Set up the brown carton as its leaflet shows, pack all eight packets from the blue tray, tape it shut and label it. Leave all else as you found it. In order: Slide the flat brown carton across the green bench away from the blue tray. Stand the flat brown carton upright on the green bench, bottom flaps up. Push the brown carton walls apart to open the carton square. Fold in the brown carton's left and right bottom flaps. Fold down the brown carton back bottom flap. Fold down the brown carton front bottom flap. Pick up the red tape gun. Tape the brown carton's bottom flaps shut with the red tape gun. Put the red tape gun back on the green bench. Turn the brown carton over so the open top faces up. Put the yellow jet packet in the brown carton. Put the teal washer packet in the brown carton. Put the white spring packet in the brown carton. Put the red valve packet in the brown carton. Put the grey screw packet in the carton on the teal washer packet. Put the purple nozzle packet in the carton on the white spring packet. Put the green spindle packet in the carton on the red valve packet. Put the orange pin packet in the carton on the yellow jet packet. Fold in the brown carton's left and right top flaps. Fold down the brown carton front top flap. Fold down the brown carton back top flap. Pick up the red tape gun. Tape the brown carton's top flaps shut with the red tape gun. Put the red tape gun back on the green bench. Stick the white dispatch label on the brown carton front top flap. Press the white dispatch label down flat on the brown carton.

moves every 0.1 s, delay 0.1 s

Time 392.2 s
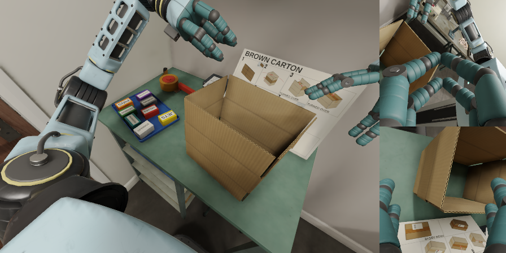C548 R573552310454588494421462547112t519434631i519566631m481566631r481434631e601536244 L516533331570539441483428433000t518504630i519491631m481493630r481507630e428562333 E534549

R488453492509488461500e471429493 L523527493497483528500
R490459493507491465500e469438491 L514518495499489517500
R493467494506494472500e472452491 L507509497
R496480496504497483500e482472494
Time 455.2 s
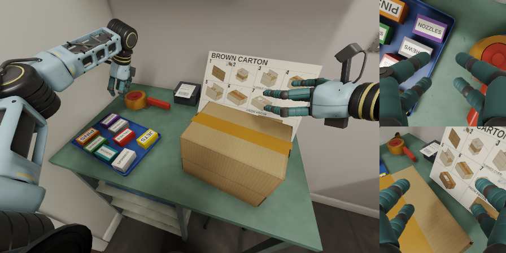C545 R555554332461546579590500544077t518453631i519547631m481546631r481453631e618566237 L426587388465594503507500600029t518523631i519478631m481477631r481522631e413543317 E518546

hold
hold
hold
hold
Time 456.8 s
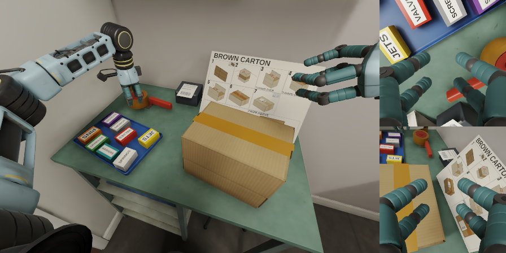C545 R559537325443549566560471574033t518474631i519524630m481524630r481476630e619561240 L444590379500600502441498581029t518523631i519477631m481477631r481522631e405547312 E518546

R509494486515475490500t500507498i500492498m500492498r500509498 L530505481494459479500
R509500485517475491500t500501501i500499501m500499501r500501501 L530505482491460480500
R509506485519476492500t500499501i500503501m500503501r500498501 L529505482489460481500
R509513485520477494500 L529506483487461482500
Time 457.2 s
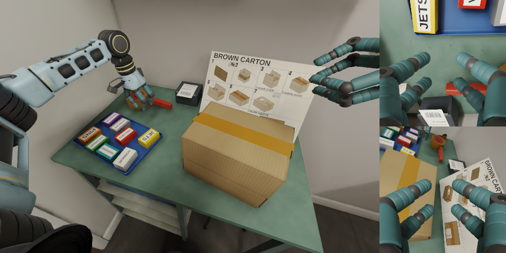C545 R561536320431545556534451581025t518478631i519520630m481520630r481480630e619564238 L455592373522598500413520546029t518523631i519477631m481477631r481523631e401549309 E518546

R509520485522479495500r500497501 L529506483485461482500
R508528485523481496500 L528506483483461482500
R508534485525482497500 L528505483481462483500
R508541485526484497500 L528505483479463484500
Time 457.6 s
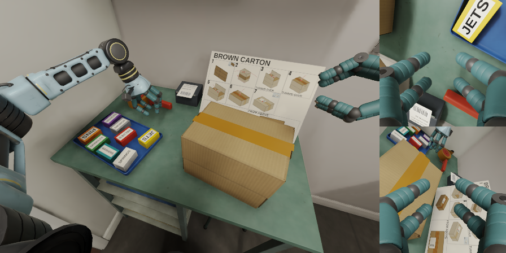C545 R564544316421535550513431571029t518477631i519523631m481523631r481478631e619573230 L464594368541591497409541500029t518523631i519477631m481477631r481523631e398552307 E518546

R509546485527485498500 L527505484477464485500e493503494
R508551485527488498500e490527480 L527506484476464485500e494504494
R507554485527491499500e480542468 L526506484475465486500
R506557486525494499500 L527506484473466486500
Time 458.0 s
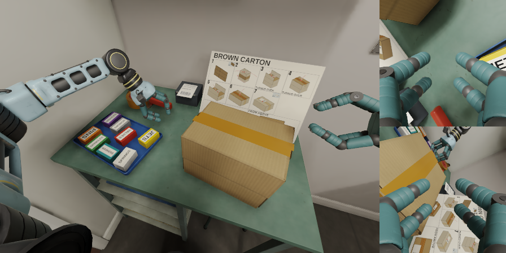C545 R566559311414522546503412548029t518477631i519523631m481523631r481477631e615584220 L473595363557582494426548454029t518523631i519477631m481477631r481523631e395553305 E518546

R506557487524496500500 L526505484471467487500
R505558488523497499500 L526506484470468488500
R505557489522498499500 L526506485469469488500
R505557490520500498500 L526506485468470488500
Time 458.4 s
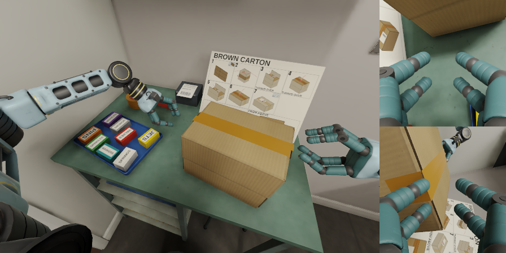C545 R568577308412509547502403522029t518477631i519523631m481523631r481477631e604600211 L483598358570571492456535417029t518523631i519477631m481477631r481523631e394555304 E518546

R504554490519501498500 L525505485468471489500
R503547491516501498500 L522504486471474490500
R502537493513501499500e481513492 L518503488476479492500
R501523495 L512503492484486495500
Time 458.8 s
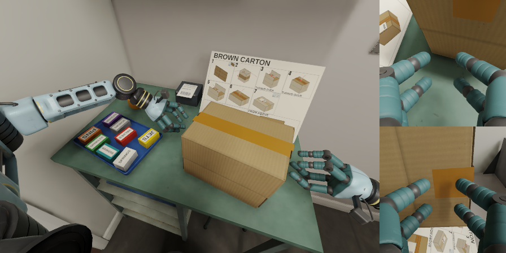C545 R570593305413501549500400503029t518477631i519523631m481523631r481477631e594607207 L490599354580560493486507401029t518523631i519477631m481477631r481523631e393557303 E518546

hold
R500503499
hold
hold
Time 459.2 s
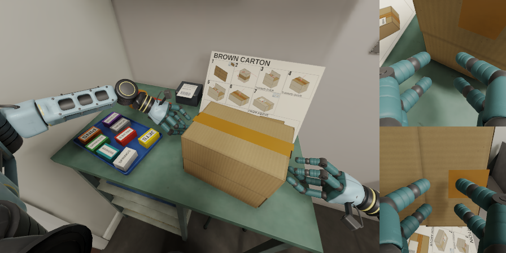C545 R570596305413500549500400500029t518477631i519523631m481523631r481477631e593608206 L492600353581558494492500400029t518523631i519477631m481477631r481523631e393558303 E518546

hold
hold
hold
R499499500
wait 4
R494500500 L505499496500501499500
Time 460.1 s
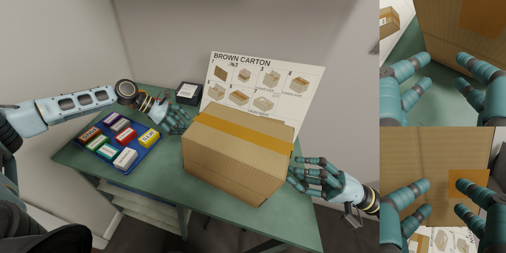C545 R570596305413500549500400500029t518477631i519523631m481523631r481477631e593608206 L492600353581558494492500400029t518523631i519477631m481477631r481523631e393558303 E518546

R488499502501501500500 L509499494
R484499504 L513499492
R484499505 L513499492500501500500
R487500505 L512499492
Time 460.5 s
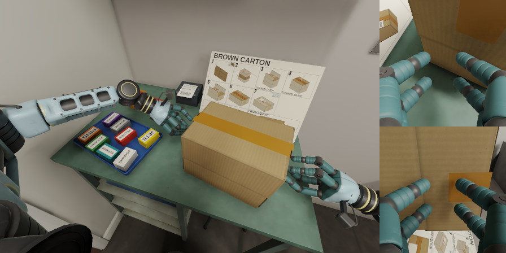C545 R566596306413500550500400500029t518477631i519523631m481523631r481477631e592609206 L495599352582557493492500400029t518523631i519477631m481477631r481523631e394558304 E518546

R490500504 L510499493
R493500503 L507499495
R495499502 L504499496
R496499501500500500500
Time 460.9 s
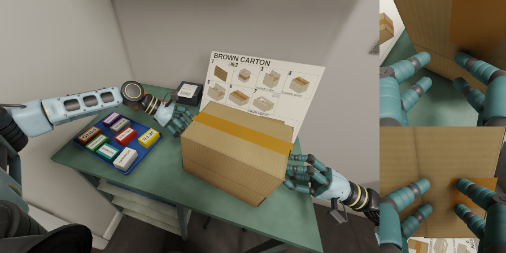C545 R564596308414500550500400500029t518477631i519523631m481523631r481478631e591609207 L498599350582557492491500400026t518519630i519477631m481477631r481523631e395558304 E518546

R496499500 L503500497t501505501
Rr500499501 Lt501507502
Rm500500501 Lt501509502
Lt502510502
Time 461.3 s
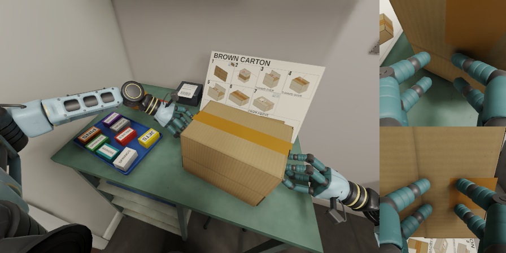C545 R563596308414500551500400500029t518477631i519523631m481523630r481478631e591609207 L498599350582557492491500400024t518517629i519477631m481477631r481523631e395558304 E518546

Lt502511502
Rm500501501r500499501 Lt502511503
R496497500 L503498497t501511503
R496494500 L503494497t501512503
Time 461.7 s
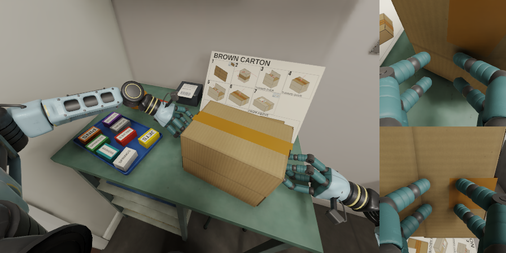C545 R564596308414500551500400500029t518477631i519523631m481522631r481477631e591609207 L498599350582557492491500400026t519520630i519477631m481477631r481523631e395558304 E518546

R496488500r500499501 L504489497
R496483500 L504484497t501512502
R495481500498499501500r500499501 L504481497t501512502
R495482500495499503500m500502502 L504482497
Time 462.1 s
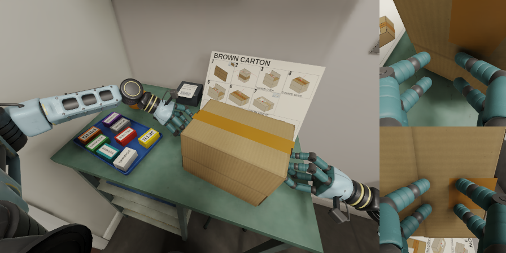C545 R564593308414500551500400500030t518477631i519523631m481522631r481477631e593609207 L497596350582557492491500400029t519522630i519477631m481477631r481523631e395557304 E518546

R495484500490499506500 L504484496
R495486501486499509500m500503502 L504486496t502510503
R494487501479499513500r500499500 L503487496
R493487500472498517500 L503487496
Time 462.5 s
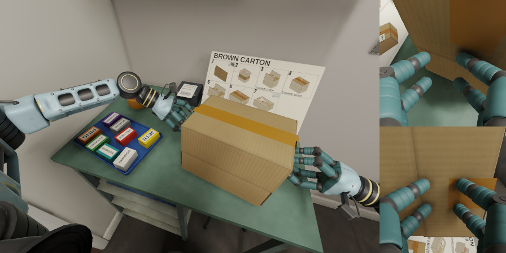C545 R564588308414500551506401511030t518477631i519523631m481522631r481477631e595607207 L497591350582557492491500400029t518523631i519477631m481477631r481523631e394556304 E518546

R493489500465498521500m500504501e517486500 L503489496
R493492500460499524500e519484498 L503492496
R492498500456499526500m500505501e518483497 L503498496
R492506500454499527500 L502507496t501511502
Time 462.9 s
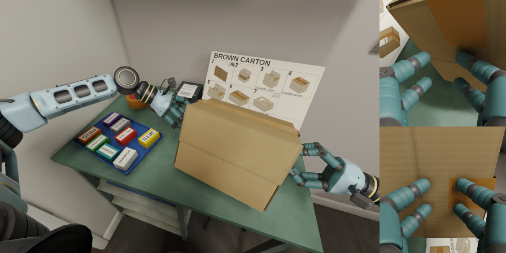C545 R563585308414500551528416547029t518477631i519523631m481522631r481477631e601602205 L497588350582557492491500400029t519522631i519477631m481477631r481523631e394555303 E518546

R491517500453499528500 L501517496
R491527500453499528500r500499501 L501528496
R491532500453499528500t500499500 L501532496t502512502
R492531500453499528500m500505502e507492500 L501532496
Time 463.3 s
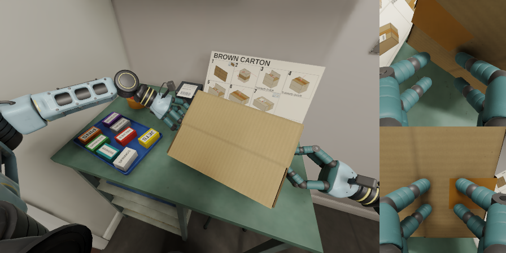C545 R562590308414500551547463580029t518478631i519523631m481523631r481477631e604598203 L496593350582557492491500400028t518522631i519477631m481477631r481523631e394557303 E518546

R492520500453500528500e511488501 L501521496
R492505500453500528500r500498501e515483502 L501506496
R491493500454500528500t501499500e515482503 L501495496
R491490500454500528500e510488503 L501491496t501513501
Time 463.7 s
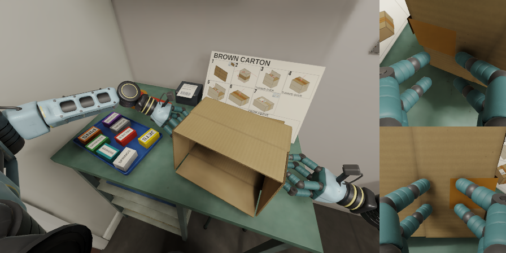C545 R561596307414501551550523584029t518478631i519523631m481523631r481478631e608593203 L495599350582557492491500400028t519522631i519477631m481477631r481523631e393558302 E518546

R492494500454500528500r500497501e503497503 L501496496
R493502501453500528500t500498501e499502503 L502503496
R493510501453500528500e496507503 L502511496t501513502
R493518501453500528500r500496502e497505504 L502519496e503502502
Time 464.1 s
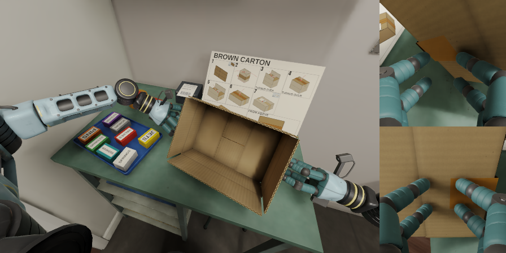C545 R560595307414501550534574557030t519477631i519523631m481523631r481478631e609592203 L494598350582557492491500400030t519523630i519477631m481477631r481523631e393558302 E518546

R493523501457500526500e495508504 L502525496
R494526501463500522500r500496501e493510504 L503528496
R494525501471501517500e493511503 L503526496t501512503
R494522500479501512500r500495501 L504523496
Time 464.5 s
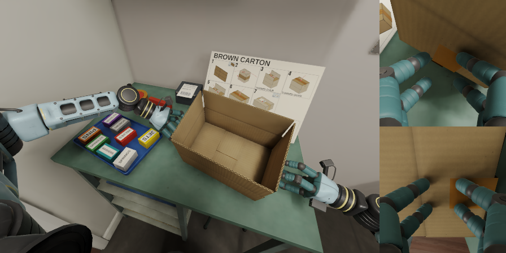C545 R559603307413500550509598516030t519477631i519523631m481523631r481478631e607594204 L493606350582557492491500400030t519523630i519477631m481477631r481523631e393560302 E518546

R494517500486501508500t499499501 L504518496
R495513501t499499500 L504514496
R495510501 L505511496
R495508501 L505509496
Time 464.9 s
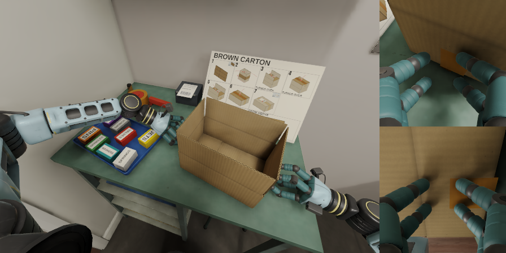C545 R559608307414500550500600500030t518477631i519523631m481523631r481477631e606595204 L493611350582557492491500400030t518523631i519477631m481477631r481523631e394561303 E518546

R495506501m500503501 L505506496
hold
hold
hold
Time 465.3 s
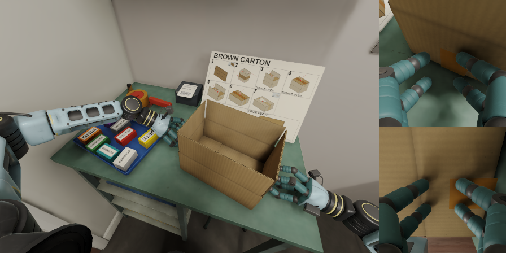C545 R559610307414500550500600500031t518476631i519523631m481523631r481476631e606596204 L493613350582557492491500400029t519523631i519477631m481477631r481523631e394562303 E518546

R495500502500500500500
Rr500498500
Rt500503499i500496499m500496499r500504499 Lt501512502
R497499501t500506498i500491497m500490497r500511497 L503502497
R507496495t500511497i500485496m500484495r500517495 L493499503
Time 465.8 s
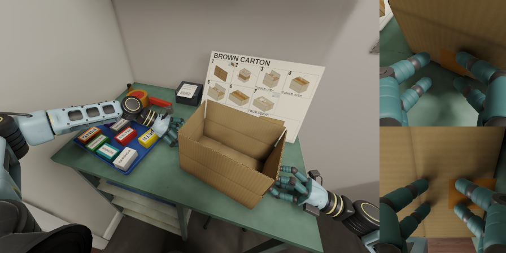C545 R559610307414500550500600500026t518478630i519520630m481522630r481477631e606596204 L493613350582557492491500400029t519523631i519477631m481477631r481523631e394562303 E518546

R518490488t500510497i500485495m500482494r500518494e500496489 L482493509
R524475485t500506499i500493498m500492498r500509498e500494484 L476476513
R523457485t500492503i500512504m500513504r500488504e501491484 L476457512t499493499
R518442488i500515505e505488487 L481442509t499490498
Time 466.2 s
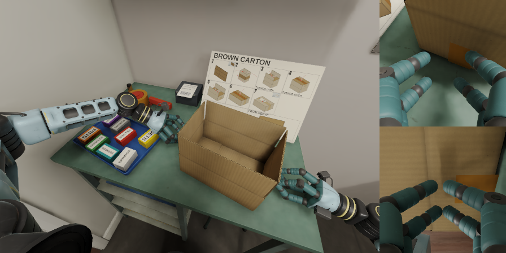C545 R565604304414500551500600500010t518485629i519511627m481510628r481489628e606594200 L487607353582557492491500400039t520533633i519477631m481477631r481523631e392560301 E518546

R511453492e505490493 L488452505t499491498
R505472495e503495497 Lt500495499
R501489498
Lt500499500
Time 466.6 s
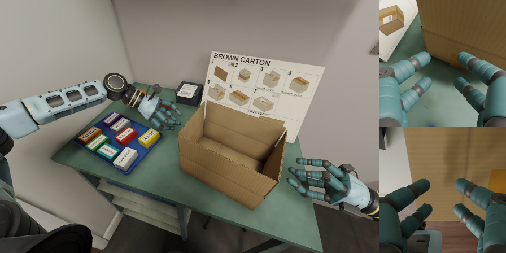C545 R568592302414500550500600500029t518477631i519522631m481523631r481477631e607592198 L484595355582557493491500400030t519523631i519477631m481477631r481523631e391557300 E518546

hold
L500499499
R500499498502499498500t500492500i500508500m500508500r500492500 L499499499500500501500t500508500i500491500m500491500r500509500
R501497497507497491500t500480500i500520500m500520500r500480500 L497500499498499503500t500514500i500486500m500486500r500515500
R502493496513494483500t500470500i500531500m500531500r500469500 L494501500496497506500i500487500m500487500r500513500
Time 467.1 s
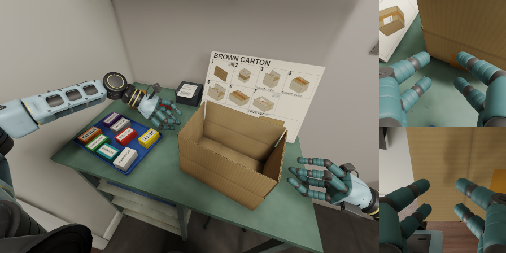C545 R568592302413501550501600501038t518473631i519526631m481527631r481473631e608591198 L484595355581558492491500400038t519527631i519474631m481474631r481526631e391557300 E518546

R502490494519491475500t500465500i500536500m500536500r500464500 L491501500493496508500
R503488493523489471500 L489501500491495511500
R503487492526487468500 L487501500490494513500
R503487492526486468500 L486502501489493514500
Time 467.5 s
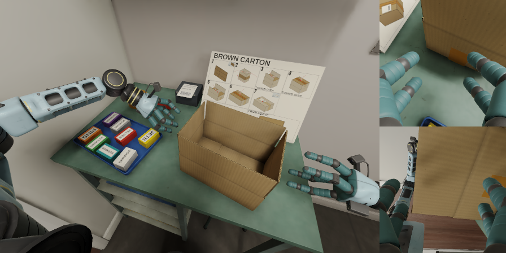C545 R569590300411515543526594523111t518435632i519563632m481563632r481437632e611588201 L481596355576564491496491400057t519537631i519464631m481463631r481536631e391556301 E518546

R503487492526484468500 L485502501489492515500
R503487492526483468500 L485502501489492515500
R503487492525481469500 L485502500490491516500
R503487492525480470500 L485502500491491516500
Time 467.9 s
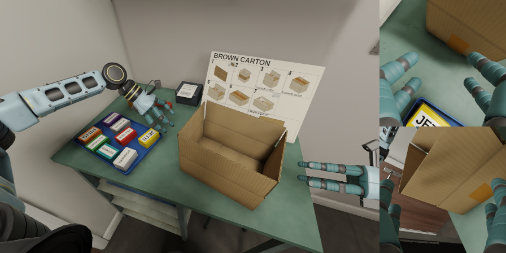C545 R570586298413536535550568554112t518434631i519566631m481566631r481434631e615583205 L476597356565575488507479402057t519537631i519463631m481463631r481537631e392554302 E518546

R502487492524478470500 L486502500492490516500
R502487491523477470500 L486502500493489516500
R502487491522475471500 L487502500494489516500
R503487492521474472500 L486502500495488515500
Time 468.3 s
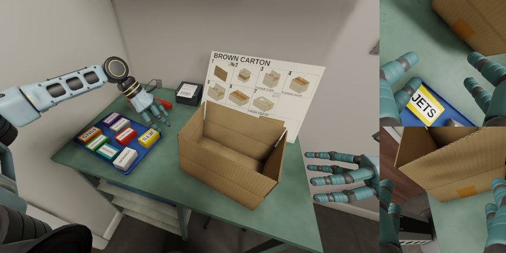C545 R571582295422556527550531581112t518434631i519566631m481566631r481434631e618577209 L471598356552584488522473406057t519537631i519463631m481463631r481537631e394552303 E518546

R502487492519472473500 L487502500496488515500
R502487492518471473500 L487502501497487515500
R502487492516469473500 L487502501497487515500
R502487492515467474500 L487502500498486515500
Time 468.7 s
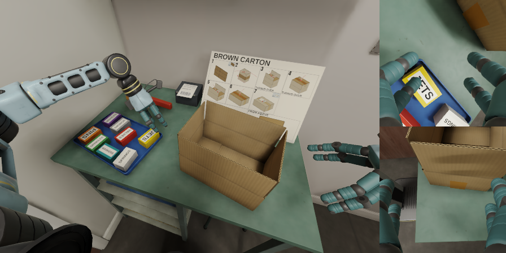C545 R572579293435574518526499596112t518434631i519566631m481566631r481434631e620574217 L467599357539592490540474412058t519537631i519463631m481463631r481537631e395551304 E518546

R502487492513466475500e503483531 L488502500499486515500
R502487492511465475500e505475525 L488502500499485514500
R502487492510465476500e505469522 L488502500500485514500
R502487492509464476500e503469521 L488501500501485513500e504493503
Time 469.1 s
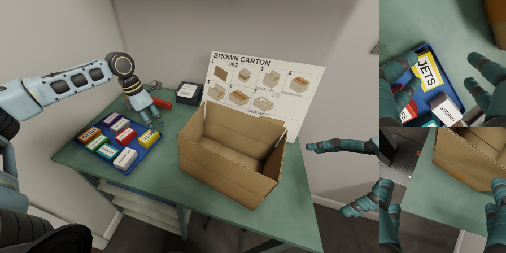C545 R573575290454588508485483597112t518434631i519566631m481566631r481434631e621567226 L462600357525597494557480420058t519537631i519463631m481463631r481537631e396550305 E518546

R501487492508464477500e501470521 L488502499502485514500
R501487491506463477500e500470520 L489502499502485513500
R501487491504463477500e499470519 L490502499501486512500
R502488491503464478500e498467514 L491501500501488511500e505498504
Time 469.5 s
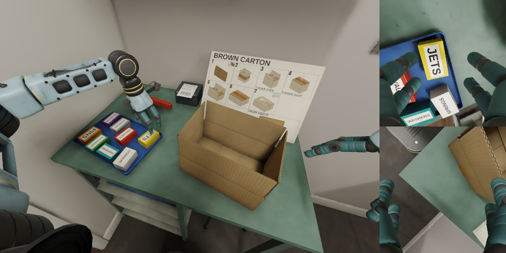C545 R574571288477597502443485581112t518434631i519566631m481566631r481434631e621557233 L458601357511599498572491431058t519537631i519463631m481463631r481537631e396548306 E518546

R502489493503468481500e498467508 L492501500501490509500e505496504
R501492494502474485500e499471502 L494501500501493507500
R501494495501484490500e499481501 L497500499501495504500
R500497497
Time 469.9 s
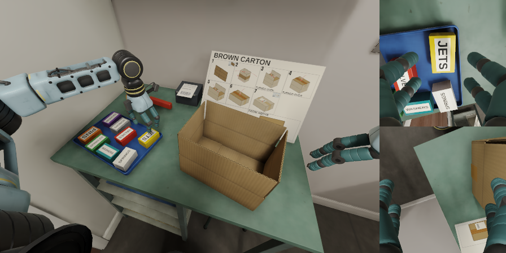C545 R575568286498600500417498555112t518434631i519566631m481566631r481434631e621548234 L456601358501600500580499440058t519537631i519463631m481463631r481537631e398547307 E518546

hold
hold
hold
L500514497t500501500i500499500m500499500r500501500
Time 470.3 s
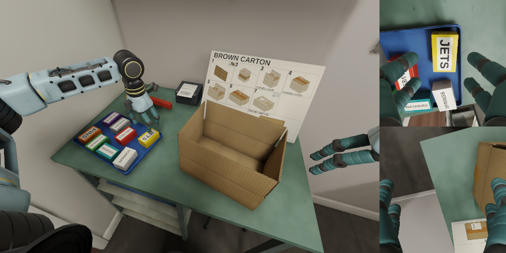C545 R575567285500600500415501552112t518434631i519566631m481566631r481434631e621547235 L455601358500600500581500441058t519537631i519463631m481463631r481537631e398547307 E518546

L500528496
L500537495
L500536496500500500500
L500532497
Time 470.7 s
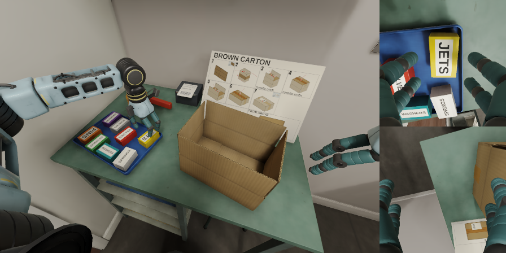C545 R575567285500600500415500552112t518434631i519566631m481566631r481434631e621547235 L455610357500600500581500441059t519538631i519463631m481463631r481537631e398550307 E518546

L500528498
L500519498
hold
L500503499
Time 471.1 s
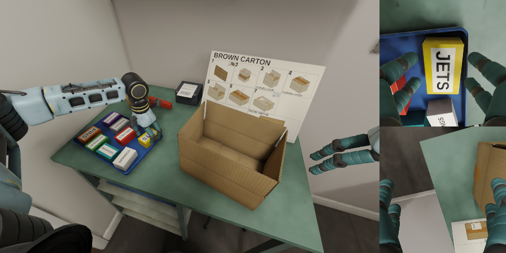C545 R575567285500600500415500552112t518434631i519566631m481566631r481434631e621547235 L456618356500600500581500441059t519538631i519463631m481463631r481537631e398552307 E518546

Lt500495500i500505500m500505500r500495500
hold
Lt500495500i500505500m500505500r500495500
Lt500495500i500505500m500505500r500500501
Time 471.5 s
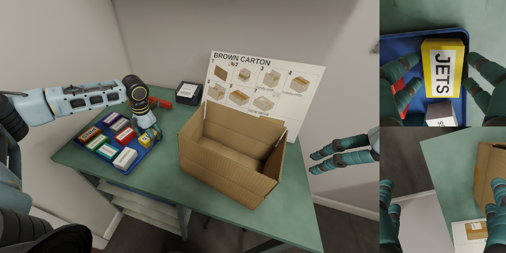C545 R575567285500600500415500552112t518434631i519566631m481566631r481434631e621547235 L456619356500600500581500441051t519534631i519466631m481466631r481535631e398552307 E518546

Lt500495500i500505500m500505500r500501500
Lt500495500i500505500m500505500
Lt500499500i500505500m500505500
Lt500498500i500502500m500503500r500497500
